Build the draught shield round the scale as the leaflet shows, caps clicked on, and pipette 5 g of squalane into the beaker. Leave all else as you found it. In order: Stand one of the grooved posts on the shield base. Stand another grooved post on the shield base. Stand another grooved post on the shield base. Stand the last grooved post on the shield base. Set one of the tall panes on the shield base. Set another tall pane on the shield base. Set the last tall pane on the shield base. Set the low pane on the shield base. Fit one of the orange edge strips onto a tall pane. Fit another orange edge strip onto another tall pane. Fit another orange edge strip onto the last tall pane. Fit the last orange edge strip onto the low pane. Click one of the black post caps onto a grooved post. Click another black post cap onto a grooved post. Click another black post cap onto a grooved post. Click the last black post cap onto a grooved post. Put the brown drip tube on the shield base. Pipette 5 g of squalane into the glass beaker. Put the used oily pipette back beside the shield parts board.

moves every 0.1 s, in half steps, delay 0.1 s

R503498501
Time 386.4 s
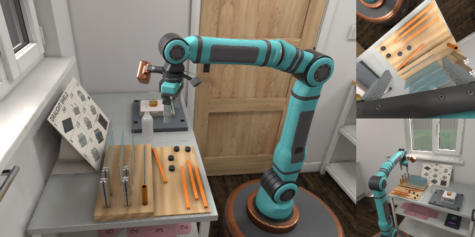C531 R493623457500600500470500405110

B504497498
B514488494
B526478489
B534472485
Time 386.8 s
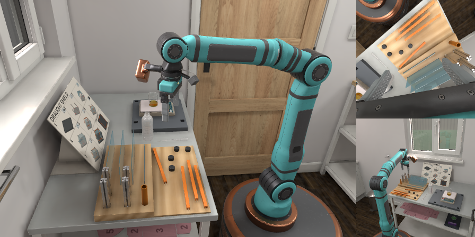C531 R489623465500600500469500405110

B534471485
B528477488
B516487493
hold
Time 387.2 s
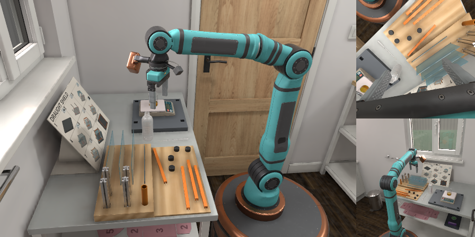C531 R480624485500600500465500406110

hold
hold
hold
hold
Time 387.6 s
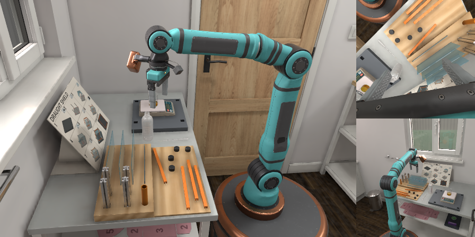C531 R480623483500600500465500406110

hold
hold
E508504
E530514
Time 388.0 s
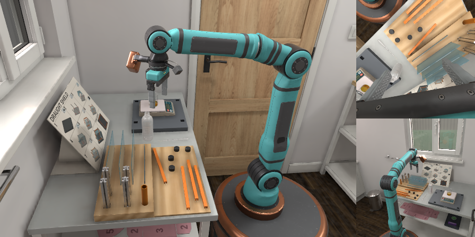C531 R480624484500600500465500406110

E561528
E595543
E622555
E641563
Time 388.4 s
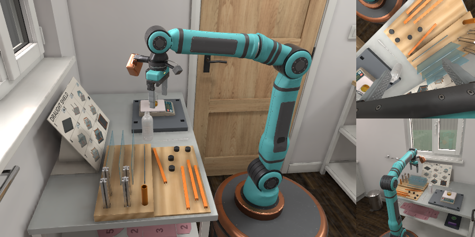C531 R480624484500600500465500406110

E647567
E642565
E625557
E599544
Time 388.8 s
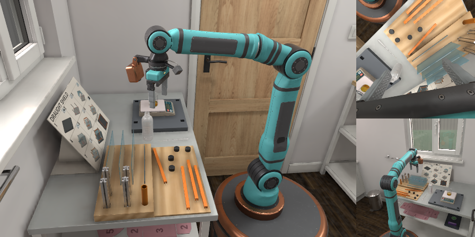C531 R480624484500600500465500406110

E564528
hold
hold
hold
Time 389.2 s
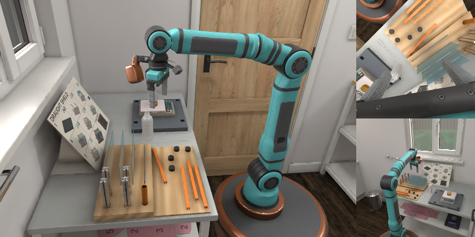C531 R480624484500600500465500406110

hold
hold
hold
R497504491500506500496
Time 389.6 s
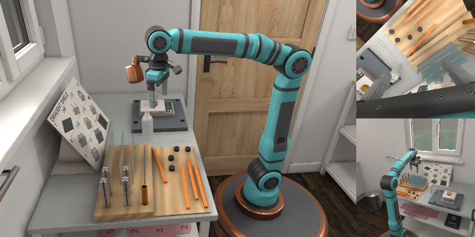C531 R480624484500600500465500406110

R492510479500514500489
R484520463500522500500
R481524454500528500493
R478528446500532500500
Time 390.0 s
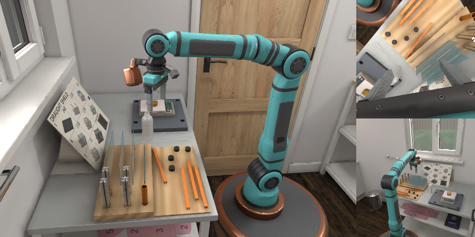C531 R478626479500600500456500410092

R476530445500532500493
R475530445498532501500
R475530447498534501493
R475528446498534501500
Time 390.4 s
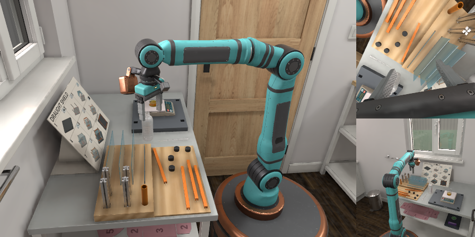C531 R473632469500600500439500421078

R475530445500534500492
R477528445500532500500
R476530447500532500493
R475530446499532502500
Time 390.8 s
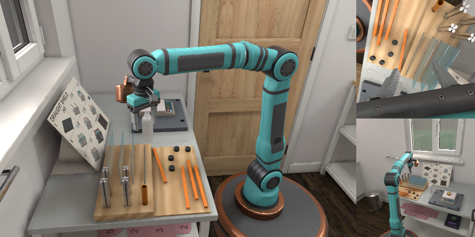C531 R468638459500600500423500436063

R476528446499534502493
R475528446500534500500
R474528446500534500493
R474530447500532500500
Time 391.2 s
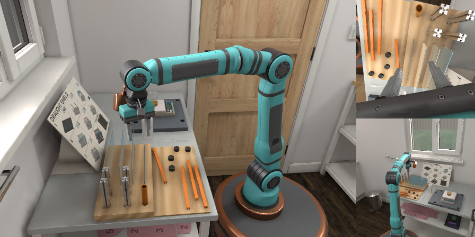C531 R463644448500600500411500454049

R477530447499532502493
R477528445499532502500
R475528446500532500494
R477526449500530500500
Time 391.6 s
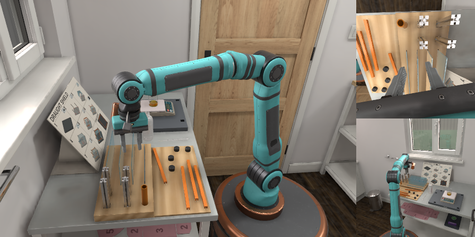C531 R458650438500600500403500474036

R478526456500528500500
R486516469500522502500
R493510479498514500500
R499502490
